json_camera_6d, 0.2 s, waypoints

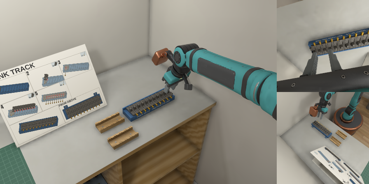R 140 -16 1139, -19 54 82, -81 38 -44, 30. Camera 824, 0 -77 -64
{"arm": {"position": [0.140, -0.016, 1.139], "rotation": [0.550, 0.750, -0.367, -0.812, 0.379, -0.443], "gripper": 0.030}}

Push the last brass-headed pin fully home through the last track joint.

{"arm": {"position": [0.117, -0.027, 1.120], "rotation": [0.550, 0.749, -0.368, -0.812, 0.378, -0.445], "gripper": 0.030}}
